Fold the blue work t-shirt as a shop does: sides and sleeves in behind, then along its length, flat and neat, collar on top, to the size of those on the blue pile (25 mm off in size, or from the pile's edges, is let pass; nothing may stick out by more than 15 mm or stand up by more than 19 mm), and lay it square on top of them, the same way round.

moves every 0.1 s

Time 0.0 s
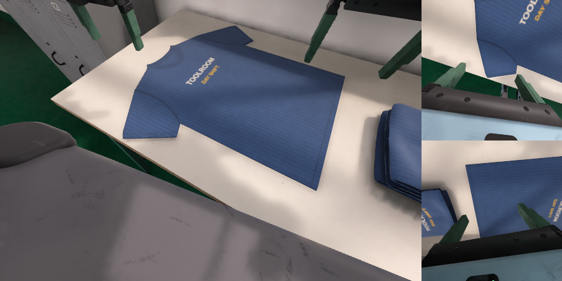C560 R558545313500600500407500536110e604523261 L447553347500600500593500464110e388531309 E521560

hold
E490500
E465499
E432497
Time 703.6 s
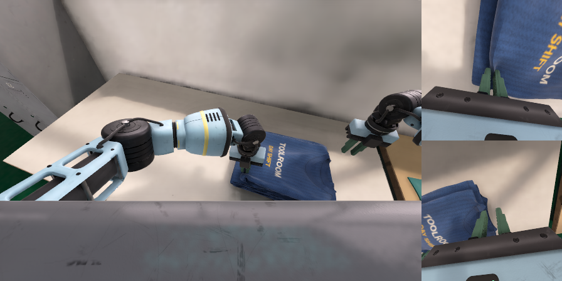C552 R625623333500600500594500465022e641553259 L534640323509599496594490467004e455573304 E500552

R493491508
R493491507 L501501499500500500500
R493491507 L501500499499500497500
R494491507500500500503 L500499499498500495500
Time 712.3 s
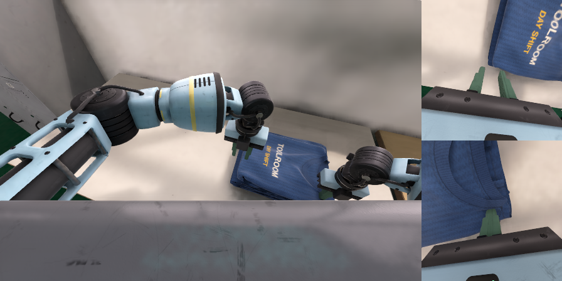C552 R597640298500600500594500465000e644553246 L526613322500600500594500465031e449556310 E500552

R507501502
R507501502
R507501502
hold
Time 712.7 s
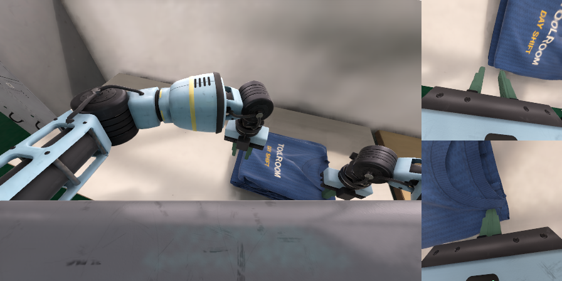C552 R599641298500600500594500465000e645553245 L526613322500600500594500465031e449556310 E500552

R502500500
hold
hold
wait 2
R500479500500500500514 L500500500500500499500
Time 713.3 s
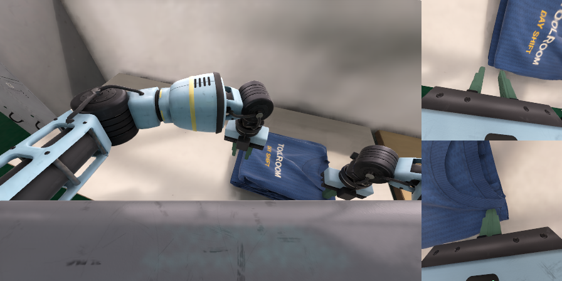C552 R599640298500600499594500465000e645553245 L526613322500600500594500465031e449556310 E500552

R500461500500500500506
R500470499
R499490499
hold
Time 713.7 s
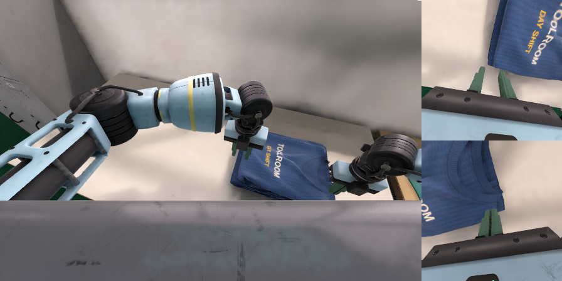C552 R599630298500600500594500465002e646549242 L526613322501600500594499465031e448556310 E500552

hold
hold
hold
R505500517500500500507
R510500535 L500500500500500501500
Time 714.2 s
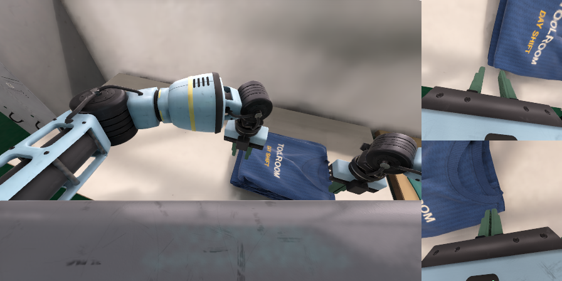C552 R600630301500600500594500465003e645550244 L526613322501600500594499465031e448556310 E500552

R511501542500501500500
R511500541
R510500540
R510500541
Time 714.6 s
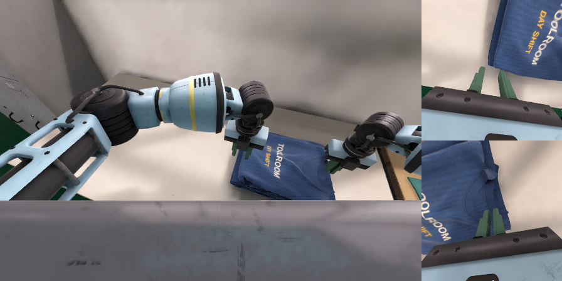C552 R604630317500600500594500465008e642554254 L526613322500600500594500465031e449556310 E500552

R511500541e489505527
R511500541501500500503e488504528
R511500541501500500503e486505527
R510502537500500500495
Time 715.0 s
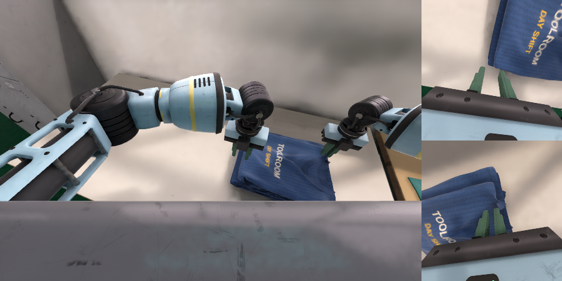C552 R610630336500600500594500465011e636557266 L526613322500600500594500465031e449556310 E500552

R506508524
R502519508
R501523500
R501521499
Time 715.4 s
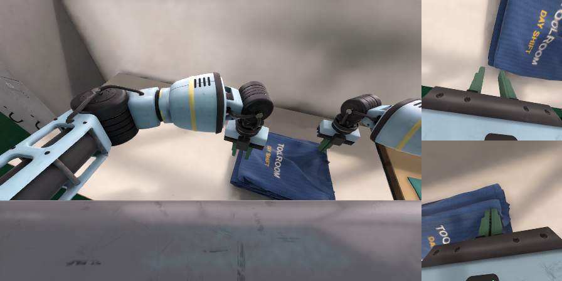C552 R611635343500600499594500465002e633560272 L526613322500600500594500465031e449556310 E500552

R500514499
hold
hold
hold
R500500500500500500495
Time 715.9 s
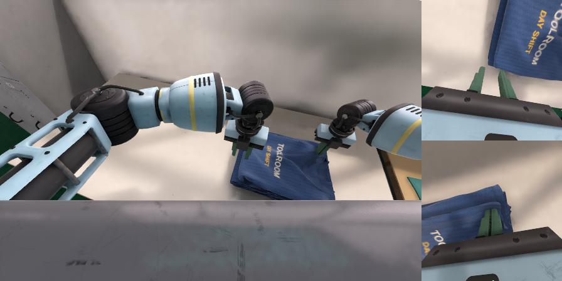C552 R611640343500600500594500465002e632561272 L526613322500600500594500465031e449556310 E500552

R500501500
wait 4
R500501500
hold
hold
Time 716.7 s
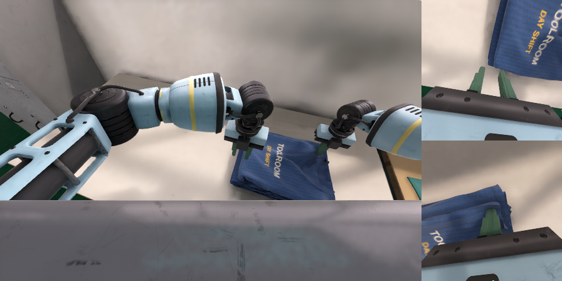C552 R611640343500600500594500465000e632562272 L526613322500600500594500465031e449556310 E500552

hold
R500501500
hold
hold
hold
R500501500
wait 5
R500501500
hold
hold
R503501502
R506501504
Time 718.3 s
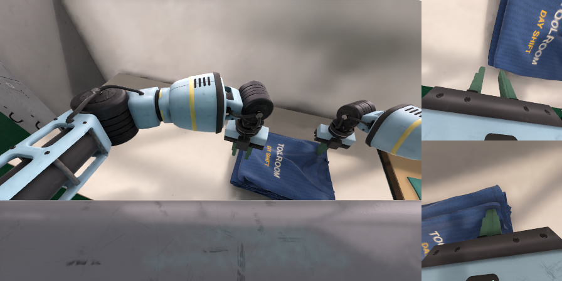C552 R612640343500600500594500465000e632562272 L526613322500600500594500465031e449556310 E500552

R507500505
R508501505
R508501505
R507501505
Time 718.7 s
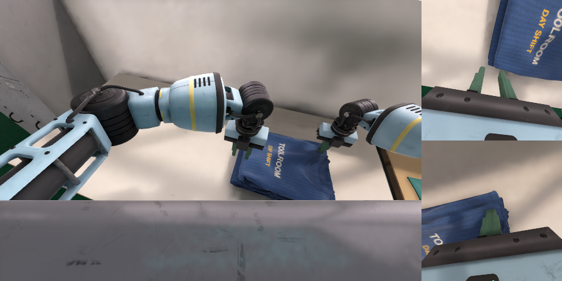C552 R615640345499600500594500465000e631562273 L526613322500600500594500465031e449556310 E500552

R507501505
R507501505
hold
R502500501
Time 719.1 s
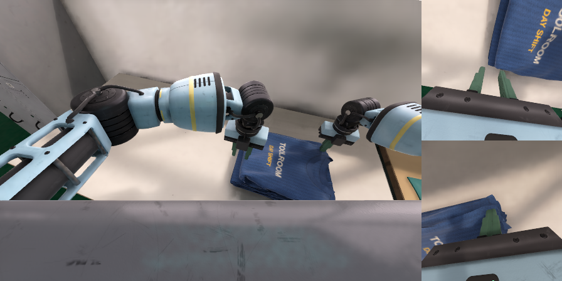C552 R617640347499600500594500465000e630562274 L526613322500600500594500465031e449556310 E500552

hold
hold
R500480500501499499514
R500463500501499499506
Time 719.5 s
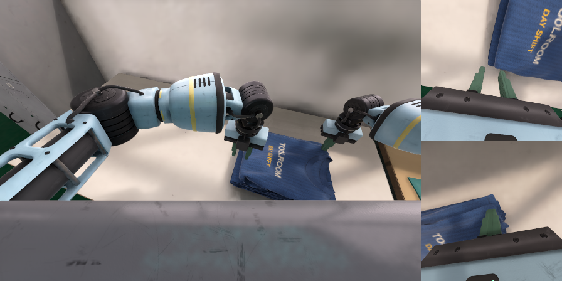C552 R617635347500600501594500466004e631561273 L526613322500600500594500465031e449556310 E500552

R500470501
R500490500
hold
hold
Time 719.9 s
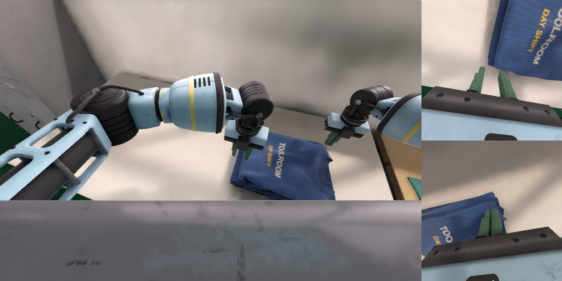C552 R617630347501600501594500465002e633558272 L526613322500600500594500465031e449556310 E500552

hold
hold
R499492498499500500520 L497496499501499500513
R498483497499500500540 L494492498501499499527
R498478496 L493489498500500499500
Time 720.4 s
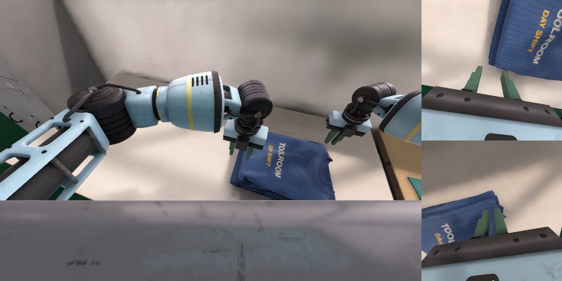C552 R617626346500600500594500466021e633557272 L524612322500600501594500466049e447555310 E500552

R498479496500500501540 L493489498500500500523
R499480496 L493489498
R498479496499500500531 L493490498500500500514
R498479496 L493490498
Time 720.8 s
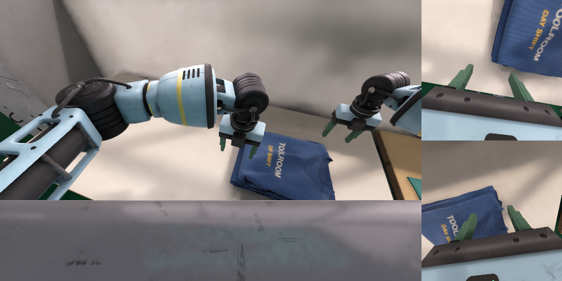C552 R616617345500600500594500465075e635554270 L521607321501600501594500466085e444553311 E500552

R498479496500500500525 L493489498499500500515
R499479496 L493489498
R499481497 L494490498
R499489498 L496495499
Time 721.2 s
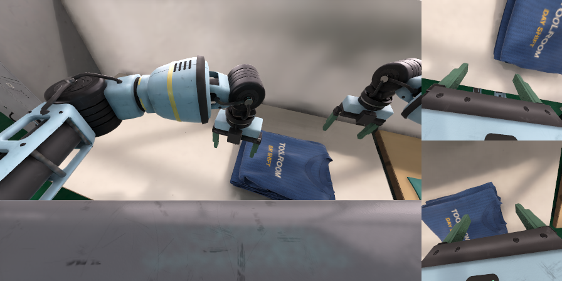C552 R615608343500600500594500465100e636551269 L519602320501600500594499466100e441551311 E500552

R499496499
L500500500
hold
hold
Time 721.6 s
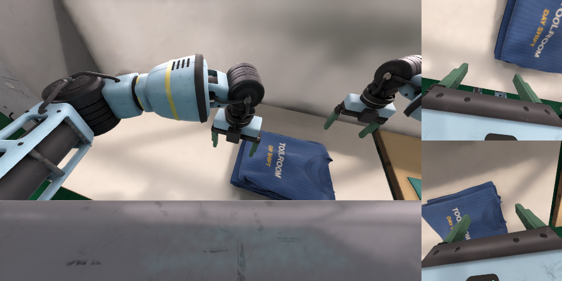C552 R615607343500600500594500465100e636551268 L518602320501600500594499466100e440551311 E500552

hold
R482504506499500498492 L503507500500501499491
R464507513499501497484 L507513501499501498483
R455509516499500496500 L507516502498501497500
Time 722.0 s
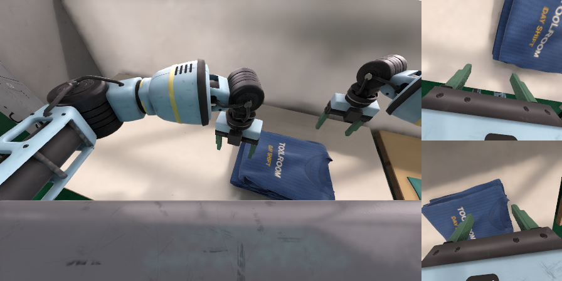C552 R605609346503600499594497465084e633552273 L520606320502600499594497465083e441552311 E500552

R456508515499500496491 L507515503499500497489
R457508514498500497500e477503529 L508515501499500496500
R458508514498500497492e474502529 L508514501499500496492
R457508514499500497500 L508514502499500496500
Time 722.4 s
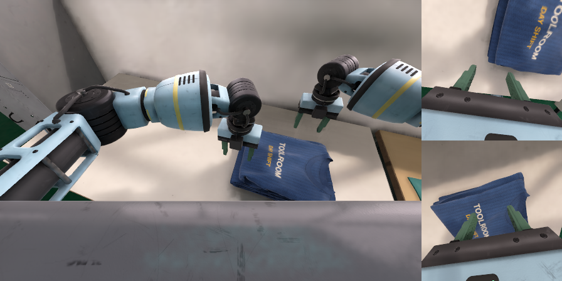C552 R589612351507600496593492465067e623554286 L523611321507600497593492465067e442557310 E500552

R456508515499500496492 L508514502499500496491
R457509514499500496500 L507516501499500496500
R457508514499500497491 L507515501499500497492
R457508514499500497500 L508514501499500497500
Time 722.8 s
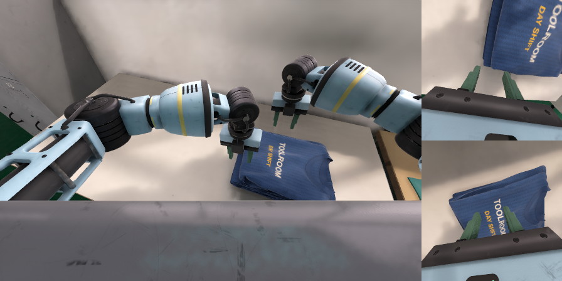C552 R568616358513599494593486465050e608556297 L527618322513599495593486465050e443561309 E500552

R457509514499500496492 L508515501498500496492
R457508514499500496500 L507515502498500496500
R459509514499499497500 L507515502499500496500
R472518510 L505517500
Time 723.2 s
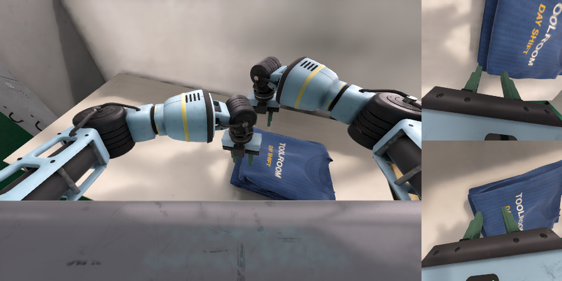C552 R550620364518598493592480466042e589558306 L530625322518598493592481465042e444566308 E500552

R486528505500500499496 L503519499500500499496
R493532503 L503520499
R493530503 L503520499
R495525502 L501519500
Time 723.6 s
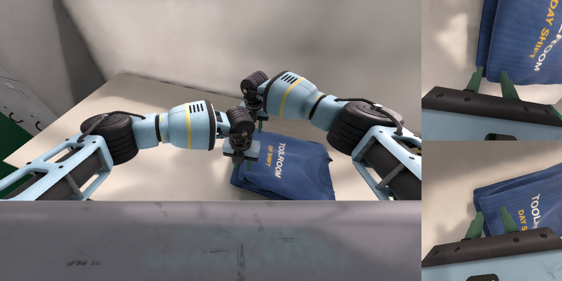C552 R547633365519598492592480466038e580564307 L531634322518598493592480465038e445570307 E500552

R498519501 L500516500
R500515500 L500515500
R501514500 L501515499
R501510500 L500509500
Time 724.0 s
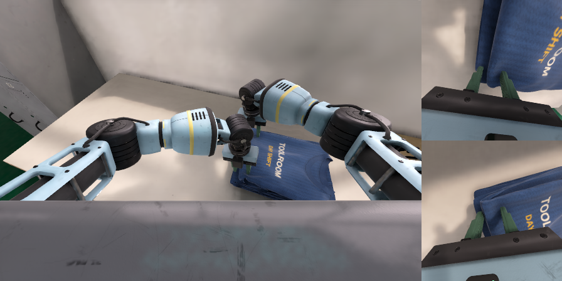C552 R547640365519598493592480466038e577567307 L531640322518598493592480465038e446574305 E500552

hold
L500500500
hold
hold
R500500500
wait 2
L501500500
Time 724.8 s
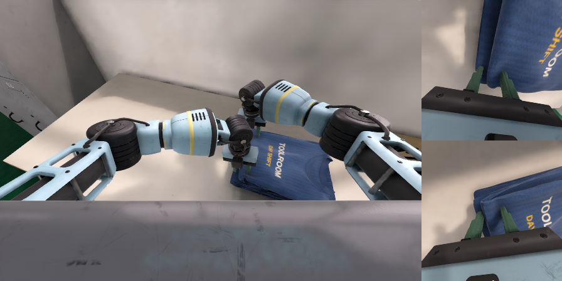C552 R547640365519598493592480466038e577568307 L531640322519598493592480465038e446574305 E500552

hold
hold
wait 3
R500501500 L500501500500499501500
R500502500500500501500 L500502500
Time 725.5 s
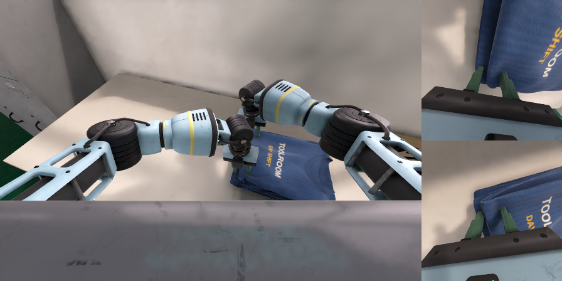C552 R547640365519598493592480466038e577568307 L531640322518598493592481466038e447574305 E500552

L500502500499499500500
R501502500
L500501500
R501502500
